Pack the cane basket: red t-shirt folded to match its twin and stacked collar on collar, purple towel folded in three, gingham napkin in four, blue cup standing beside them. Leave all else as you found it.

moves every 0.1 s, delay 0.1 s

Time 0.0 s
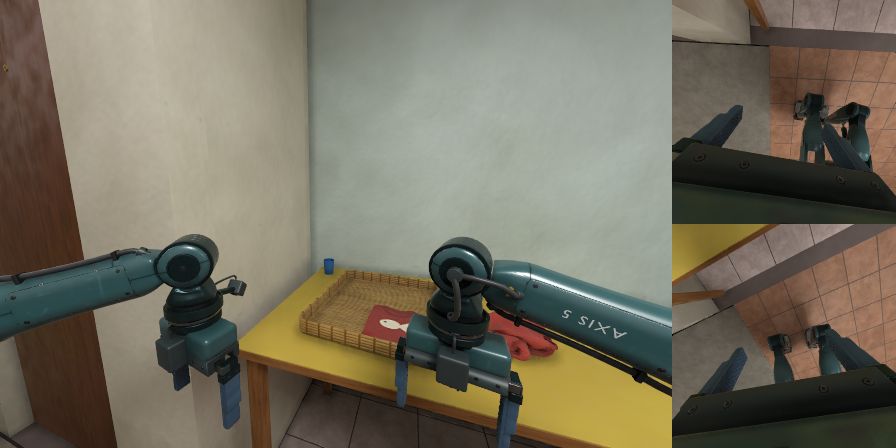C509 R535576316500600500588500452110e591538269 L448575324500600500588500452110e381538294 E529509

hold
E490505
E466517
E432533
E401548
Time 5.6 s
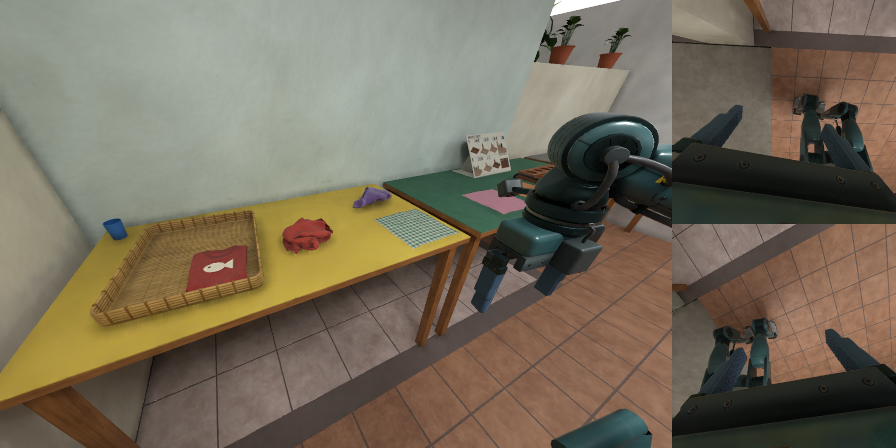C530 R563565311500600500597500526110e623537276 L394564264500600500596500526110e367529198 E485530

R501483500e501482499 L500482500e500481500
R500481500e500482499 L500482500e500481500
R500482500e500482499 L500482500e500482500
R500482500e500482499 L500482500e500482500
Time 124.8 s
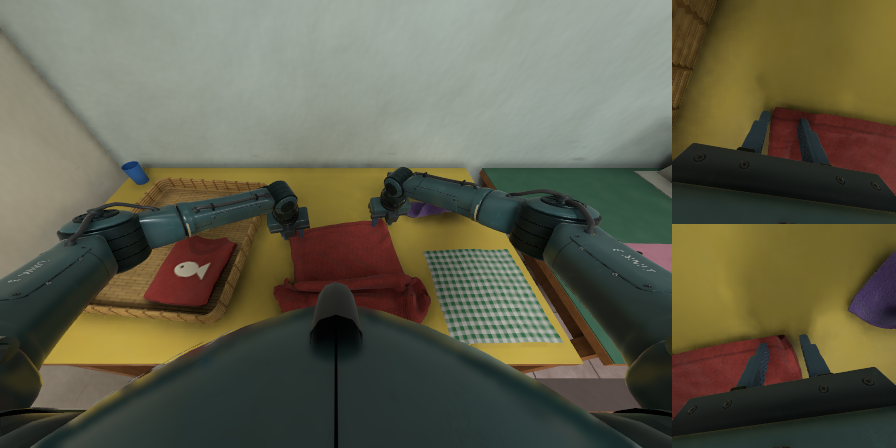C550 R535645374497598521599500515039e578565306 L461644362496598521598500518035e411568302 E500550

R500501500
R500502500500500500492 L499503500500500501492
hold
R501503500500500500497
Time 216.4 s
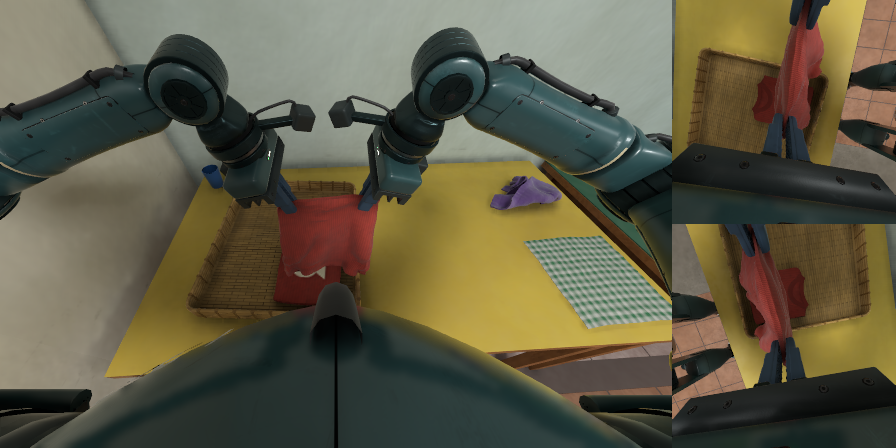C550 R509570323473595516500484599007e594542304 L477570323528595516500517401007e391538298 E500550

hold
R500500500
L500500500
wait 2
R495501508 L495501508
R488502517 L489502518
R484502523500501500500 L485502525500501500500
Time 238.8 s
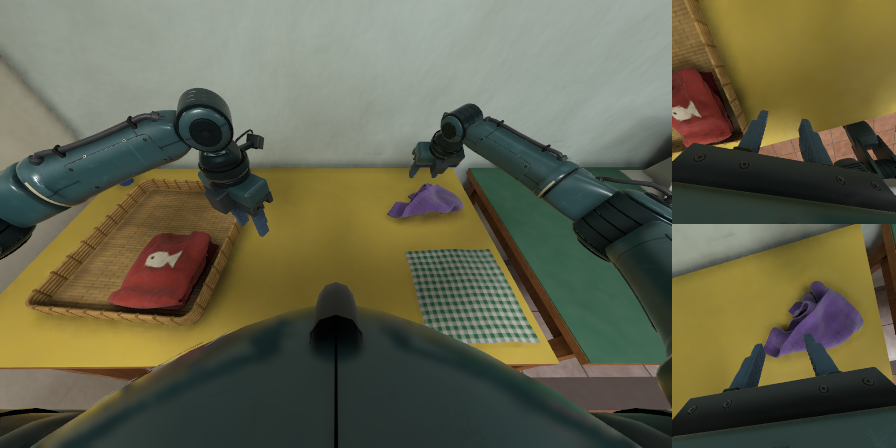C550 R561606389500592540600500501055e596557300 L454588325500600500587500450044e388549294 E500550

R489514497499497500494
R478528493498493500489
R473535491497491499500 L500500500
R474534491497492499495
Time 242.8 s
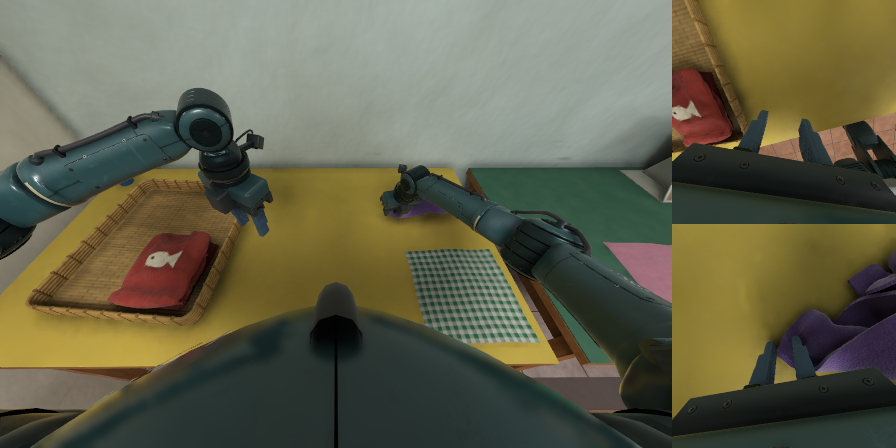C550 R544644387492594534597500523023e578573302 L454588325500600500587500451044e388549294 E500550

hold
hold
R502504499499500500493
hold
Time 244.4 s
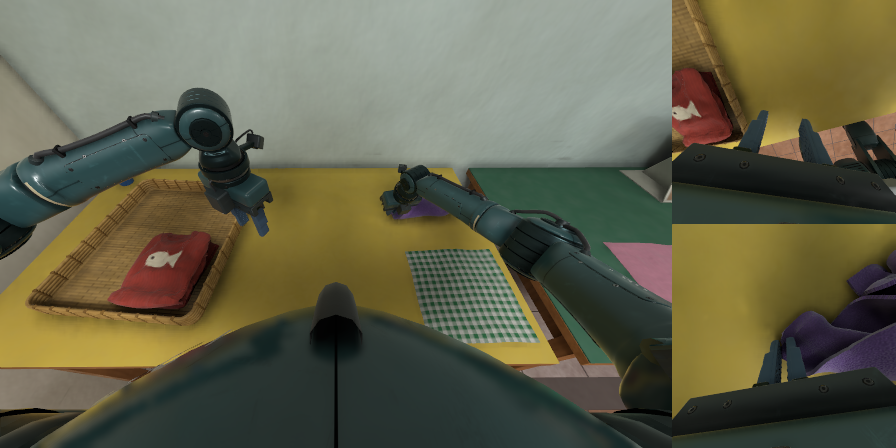C550 R544644387493594534597499523006e577573302 L454588325500600500587500451044e388549294 E500550

hold
hold
hold
R499504499500501500490
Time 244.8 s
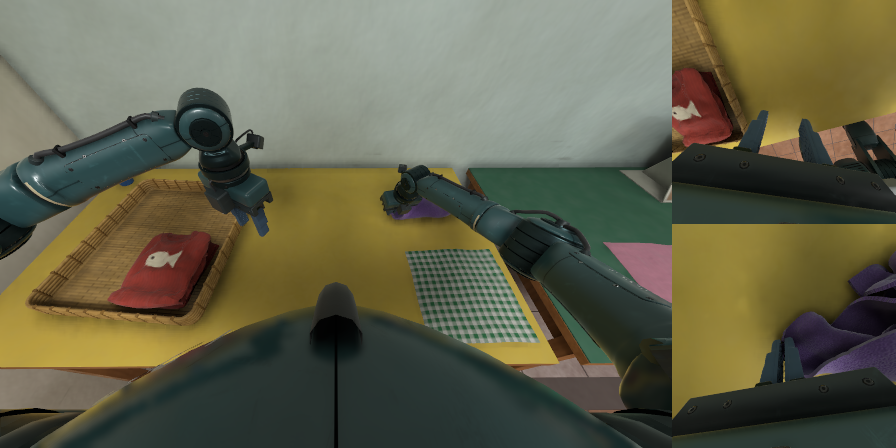C550 R544644387492594534597500524005e577573302 L454588325500600500587500450044e388549294 E500550

hold
hold
hold
hold
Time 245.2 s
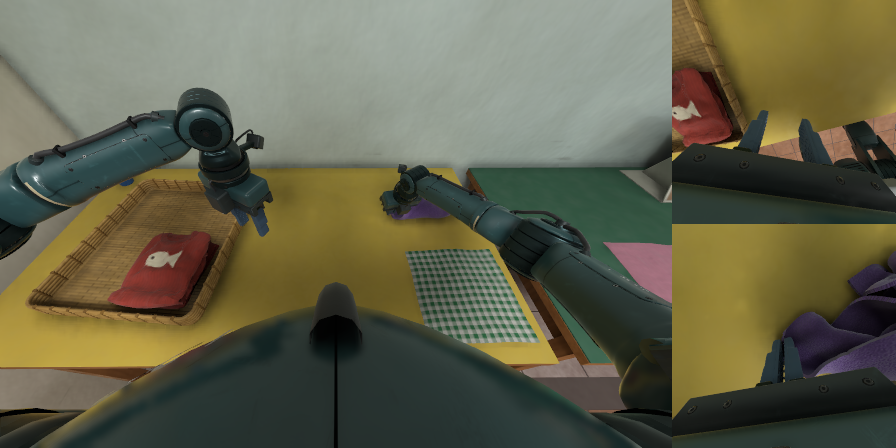C550 R544644387492594534597500523004e577573302 L454587325500600500587500451044e388549294 E500550

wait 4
R503489497
R505475496
R507466497499500500500
R506465496
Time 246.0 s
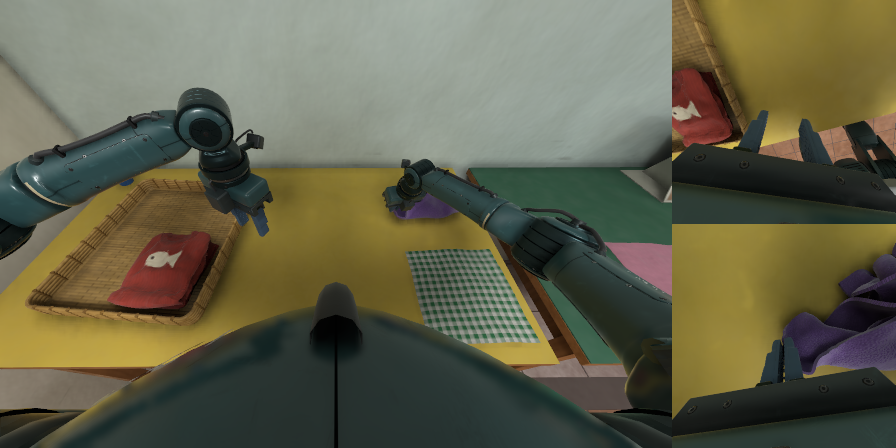C550 R545638385492594534597500523004e581571301 L454588325500600500587500450044e388549294 E500550

R507465497
R506465496499499501500
R504465496500498501500
R502465495501498500500
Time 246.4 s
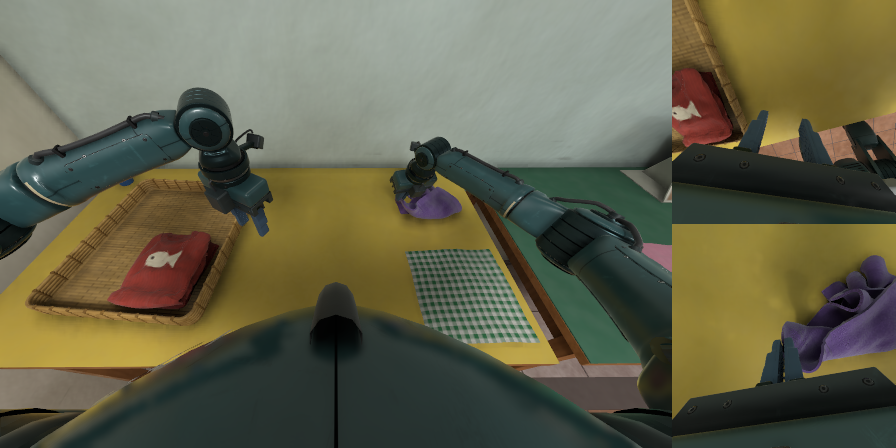C550 R548621384491594533597501524004e590565300 L454587325500600500587500451044e388549294 E500550

R502465496501498500500
R502465496501497500500e512485499
R502466495501497501500e512485499
R502466495501497501500e511485499
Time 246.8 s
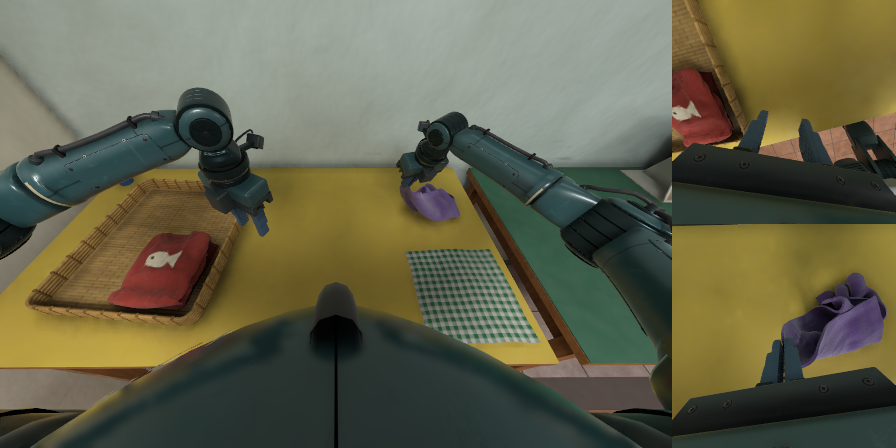C550 R549605382490593535596500528004e595559299 L454587325500600500587500451044e388549294 E500550

R501465495501497501500
R501465496502497500500
R501465496502498500500
R502465495501498501500
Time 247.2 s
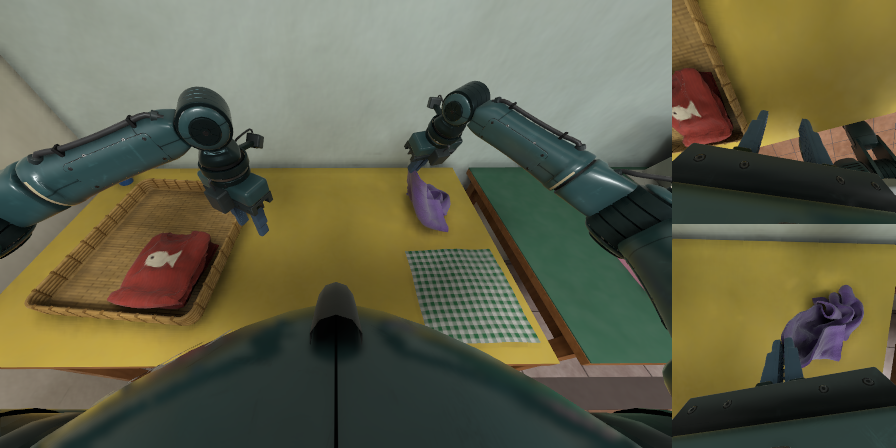C550 R550590380488592537595500532004e598553299 L454587325500600500587500451044e388549294 E500550

R502465495501497501500
R501465495501497500500
R495465492502496500500
R490465490502494501500
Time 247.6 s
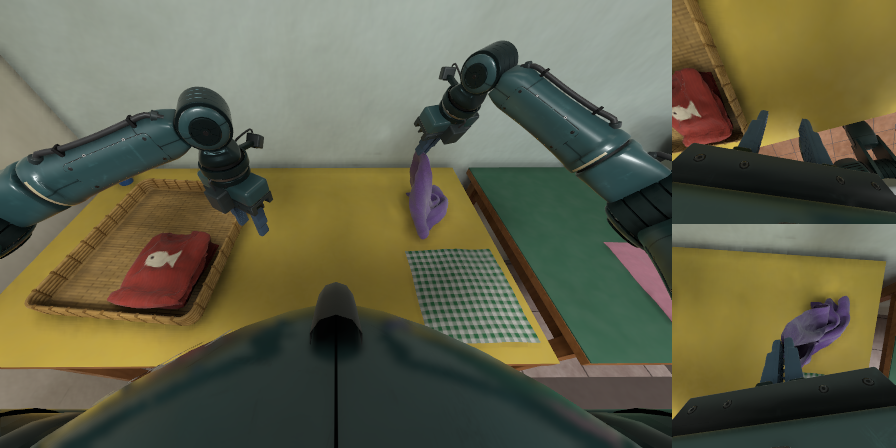C550 R550577378486592537594500535004e600549299 L454587325500600500587500451044e388549294 E500550

R488466489502494501500
R488466489502494501500
R487465488502494501500
R487464488502494501500
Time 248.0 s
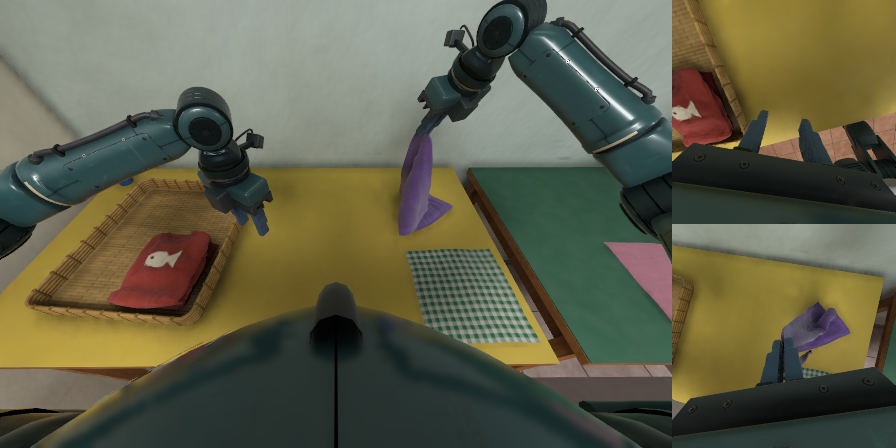C550 R544560373481590539590500544004e600543300 L454587325500600500587500450044e388549294 E500550

R487465488502494501500e498484503
R487466488502494501500e496483504
R487465488502493501500e496483504
R487465488502493502500
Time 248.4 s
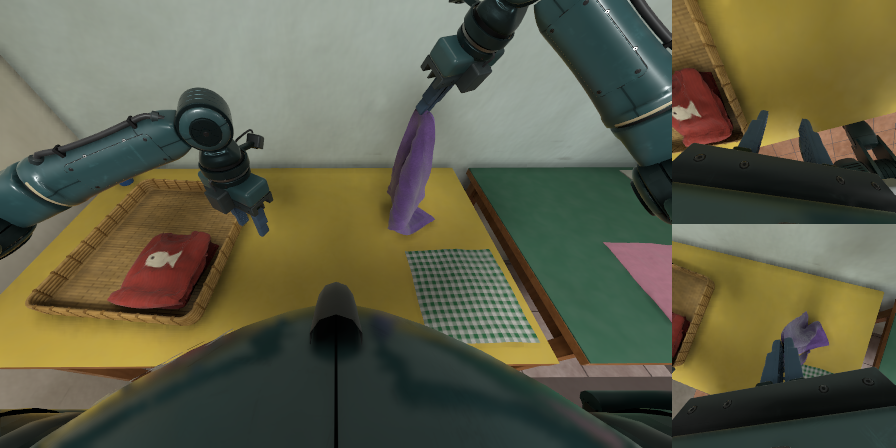C550 R539545367476588540586500552004e598536302 L454588325500600500587500450044e388549294 E500550

R488465489502494502500
R487465488502494501500
R481472484502493501500
R474478481502493502500
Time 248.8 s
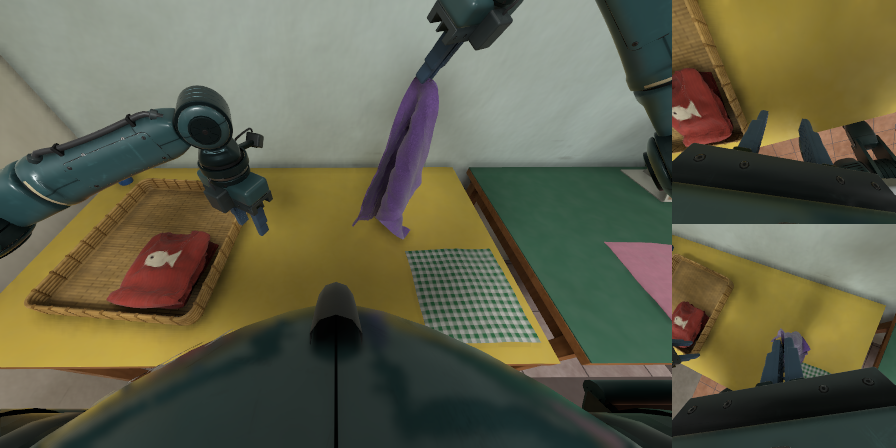C550 R532531362470587540580500559004e595530304 L454587325500600500587500451044e388549294 E500550

R471481480503493503500
R470481479503493503500
R471481478503493503500
R471481478502492502500
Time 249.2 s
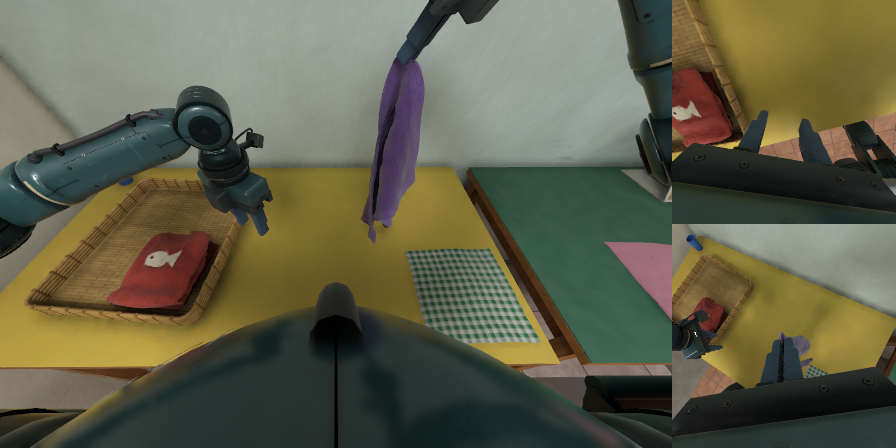C550 R520522353463584541574501567004e591526306 L454587325500600500587500451044e388549294 E500550

R471481479502492502500
R471481479503493503500
R471481479503493503500
R473482480503493503500
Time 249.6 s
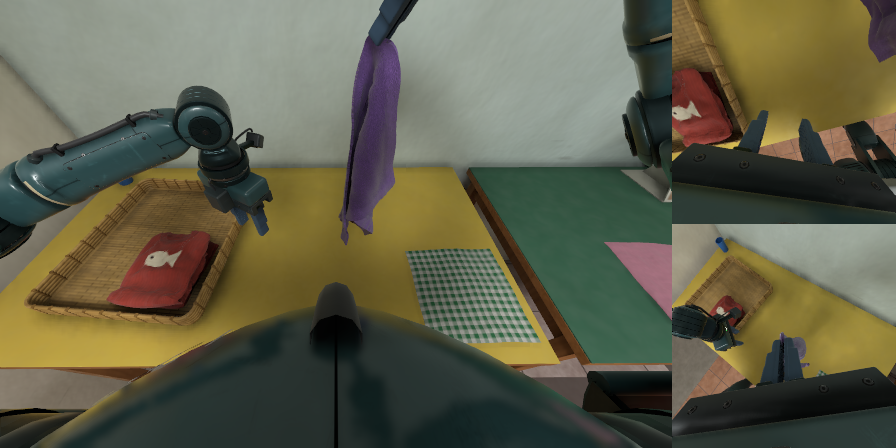C550 R507514344456581539567500574004e584522308 L454587325500600500587500450044e388549294 E500550

R483489488
R494496495
R500500500500499500500
hold
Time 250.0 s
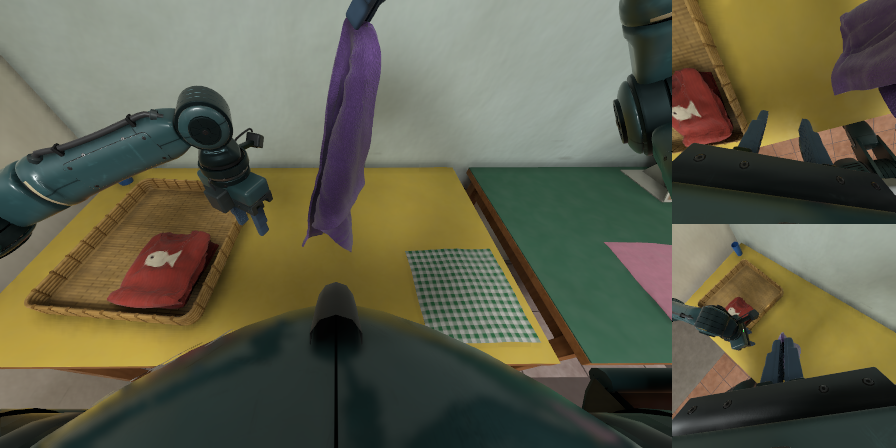C550 R503511340453579539564500577004e581520309 L454587325500600500587500450044e388549294 E500550

R500500500
hold
hold
hold
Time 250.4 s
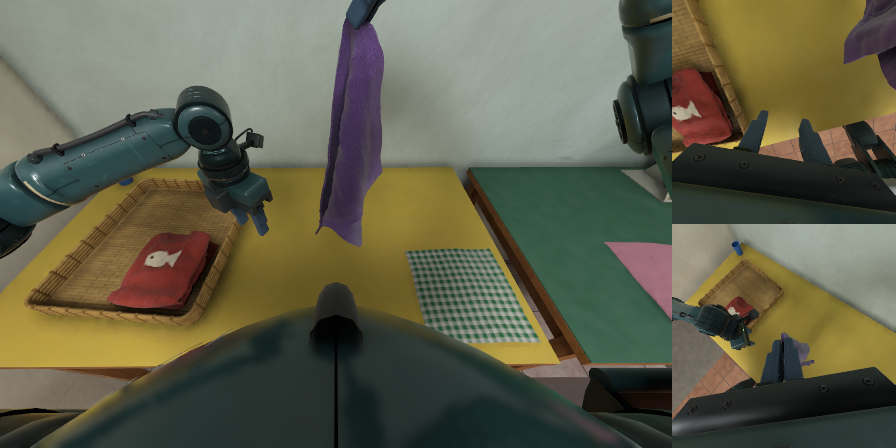C550 R503511340453579539564500577004e581520309 L454587325500600500587500450044e388549294 E500550

hold
hold
hold
E500499
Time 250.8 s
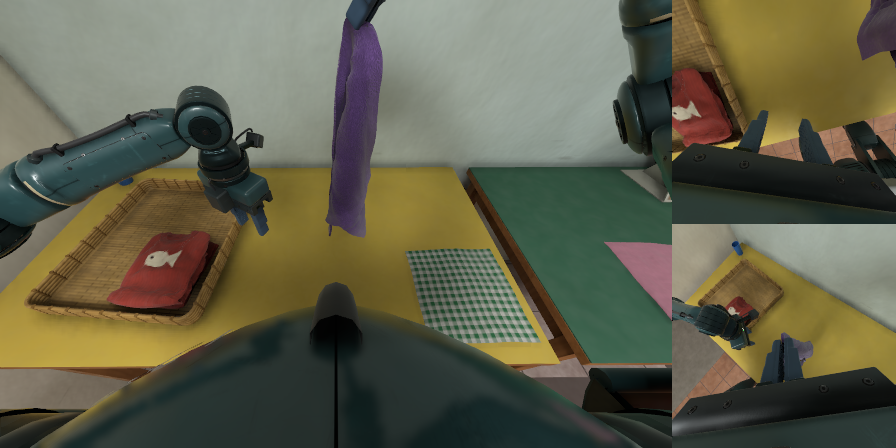C550 R503511340453579539564500577004e581520309 L454587325500600500587500451044e388549294 E500550

E500487
E500465
E500446
E500444
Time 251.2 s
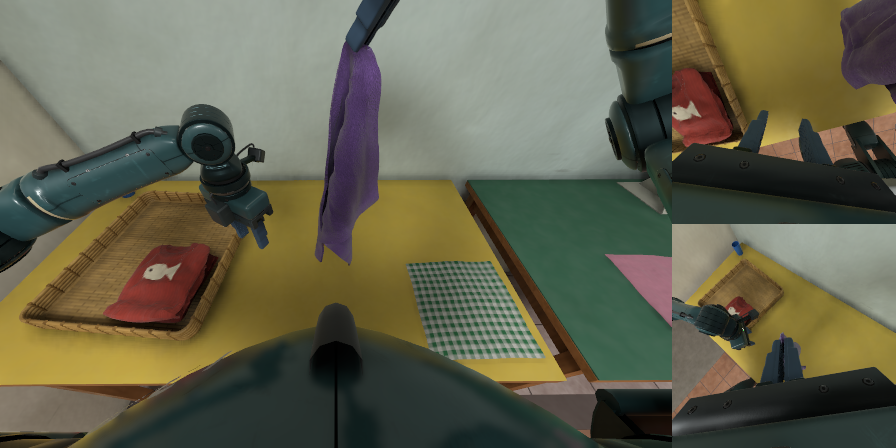C544 R503513339453579539564500577004e581522307 L454589324500600500587500450044e388551293 E500544

hold
hold
hold
hold
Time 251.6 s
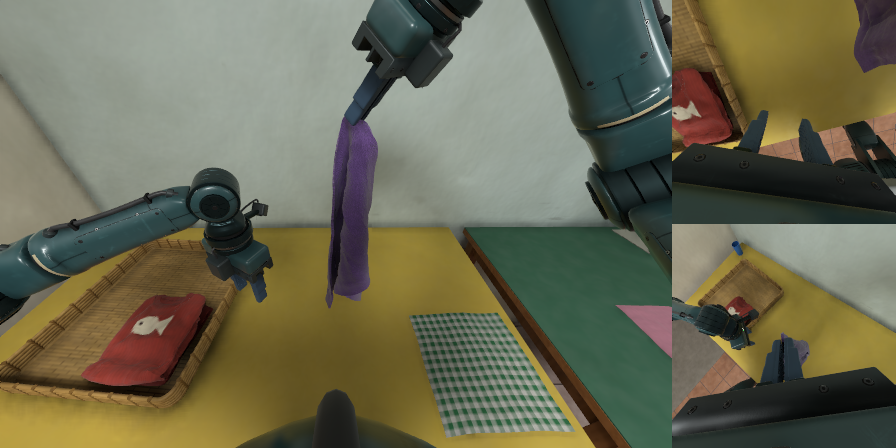C536 R503516337453579539564500577004e581525306 L454592322500600500587500450044e388553291 E500536

hold
hold
hold
hold
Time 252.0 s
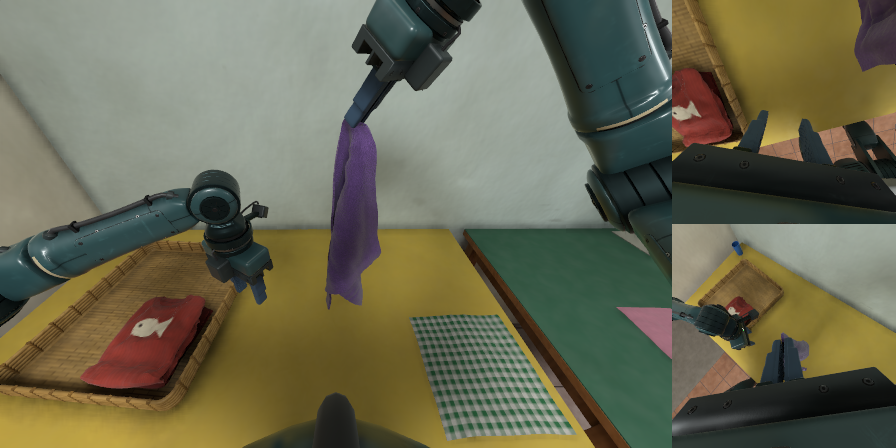C536 R503516337453579539564500577004e581525306 L454592322500600500587500450044e388553291 E500536

hold
hold
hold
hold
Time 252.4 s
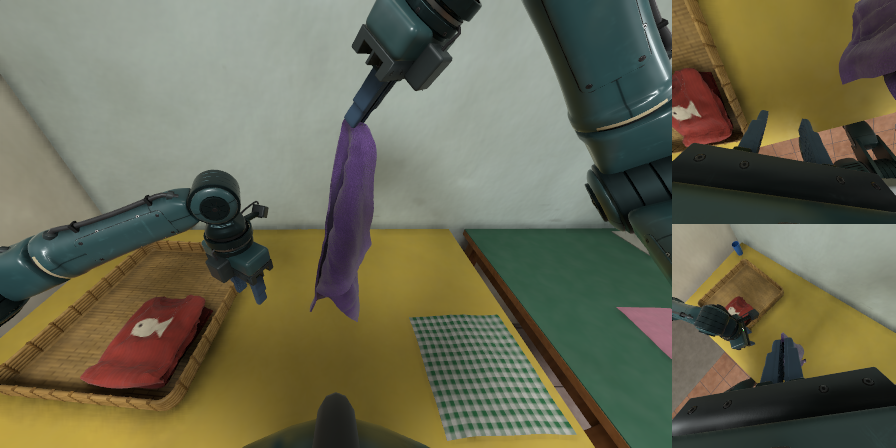C536 R503516337453579539564500577004e581525306 L454592322500600500587500450044e388553291 E500536

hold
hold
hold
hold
